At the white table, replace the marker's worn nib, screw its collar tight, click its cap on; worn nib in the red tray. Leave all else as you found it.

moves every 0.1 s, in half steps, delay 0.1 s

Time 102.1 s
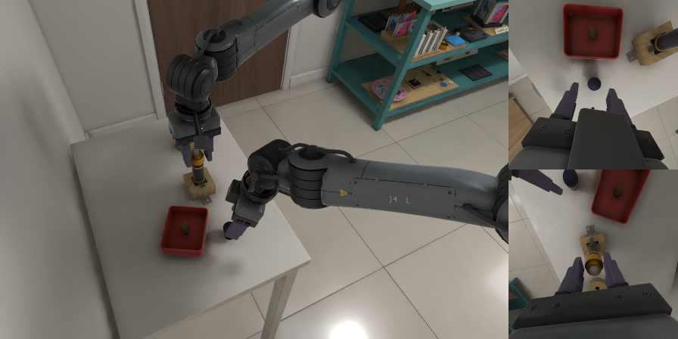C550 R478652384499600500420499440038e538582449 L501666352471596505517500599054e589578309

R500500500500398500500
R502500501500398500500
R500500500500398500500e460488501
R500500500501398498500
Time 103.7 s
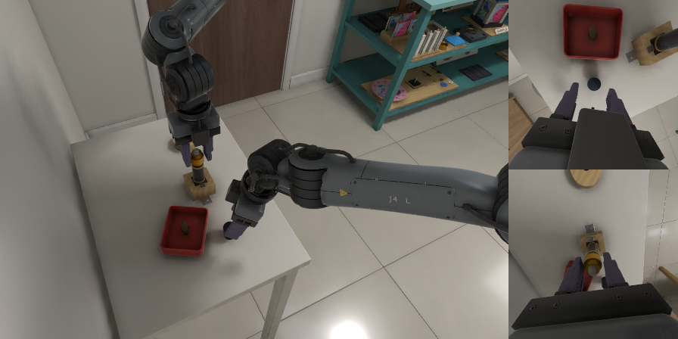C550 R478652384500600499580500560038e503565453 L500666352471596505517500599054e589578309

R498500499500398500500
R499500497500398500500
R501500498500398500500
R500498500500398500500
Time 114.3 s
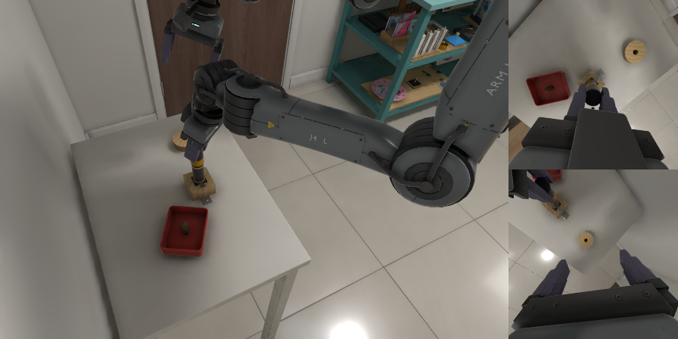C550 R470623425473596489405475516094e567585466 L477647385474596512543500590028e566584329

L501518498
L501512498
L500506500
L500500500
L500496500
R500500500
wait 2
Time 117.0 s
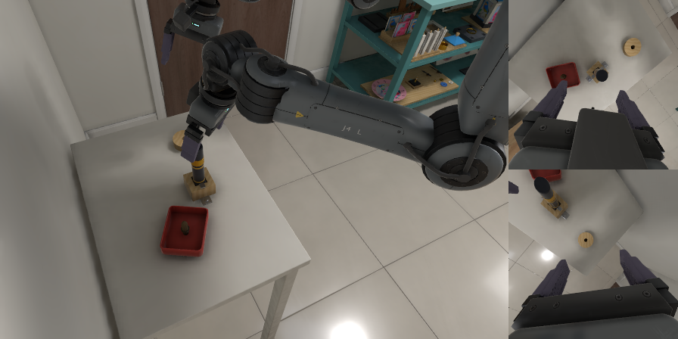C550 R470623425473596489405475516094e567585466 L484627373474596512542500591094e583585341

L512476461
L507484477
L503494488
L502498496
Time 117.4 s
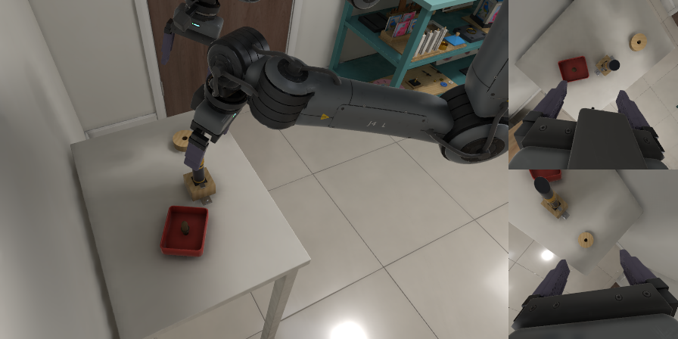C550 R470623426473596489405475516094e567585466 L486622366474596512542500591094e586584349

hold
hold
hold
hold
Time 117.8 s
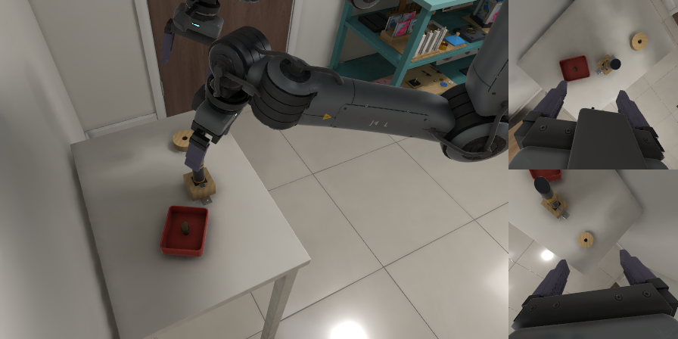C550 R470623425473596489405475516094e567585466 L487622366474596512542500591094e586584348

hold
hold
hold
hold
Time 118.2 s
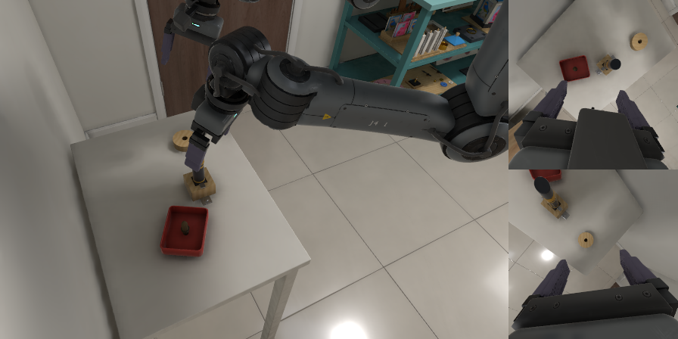C550 R470623425473596489405475516094e567585466 L487622366474596512542500591094e586584348

hold
hold
hold
hold
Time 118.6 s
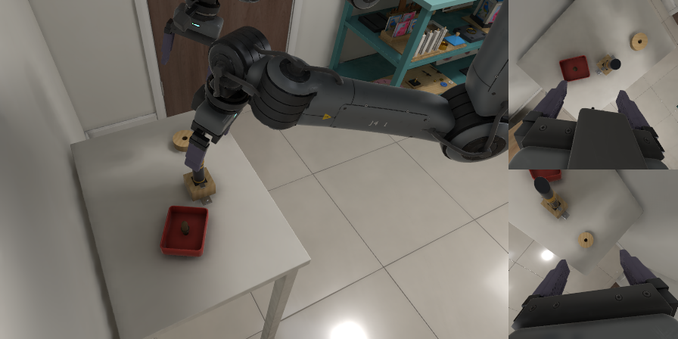C550 R470623426473596489405475516094e567585466 L487622366474596512542500591094e586584348

done
